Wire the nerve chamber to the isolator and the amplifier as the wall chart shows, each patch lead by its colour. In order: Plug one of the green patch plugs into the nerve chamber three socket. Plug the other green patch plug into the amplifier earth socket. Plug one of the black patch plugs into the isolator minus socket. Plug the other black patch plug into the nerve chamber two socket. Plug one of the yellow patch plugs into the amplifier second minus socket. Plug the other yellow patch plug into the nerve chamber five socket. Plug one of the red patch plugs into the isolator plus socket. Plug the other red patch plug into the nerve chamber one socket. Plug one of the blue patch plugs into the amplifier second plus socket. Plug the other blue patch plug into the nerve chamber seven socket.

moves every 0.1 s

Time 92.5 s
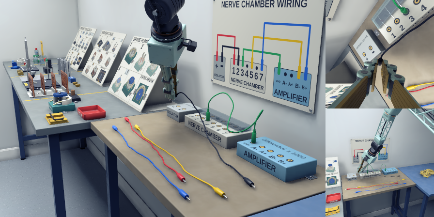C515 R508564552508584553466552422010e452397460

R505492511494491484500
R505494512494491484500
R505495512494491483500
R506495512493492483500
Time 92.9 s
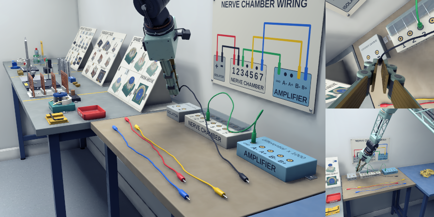C515 R510562556520586547490550414010e446395464

R505496513493492484500
R505497513492491484500
R506498514492491484500
R506499514492491485500
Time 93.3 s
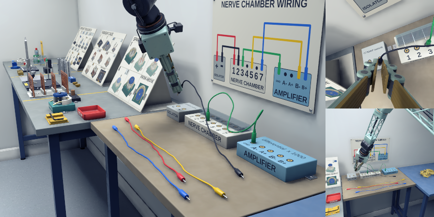C515 R512561561533585541511540409010e440395470

R506500514492491485500
R505504512490492485500
R504505513490492485500
R505507514490492485500
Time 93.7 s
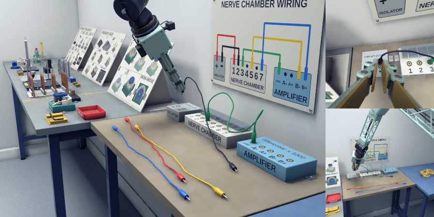C515 R514563566544583535530523407010e435399477

R502512510489492486500
R501514510489492487500
R500518508489493488500
R500521505492495492500
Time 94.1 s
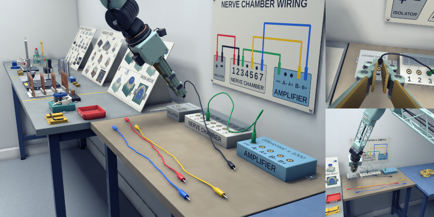C515 R515569570554579528543502410010e431406486

R500522502496498496500
R501514501
R500505500500500500500
hold
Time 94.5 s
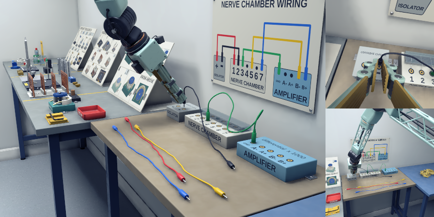C515 R515574570556578527543500410010e431412489

hold
hold
R500503500499500500500
R500505500
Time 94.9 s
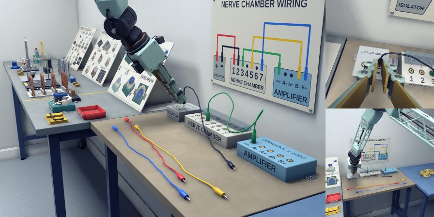C515 R515574570556579526544499410010e431412489

R500507500
R500506500
R500507500
R500509500
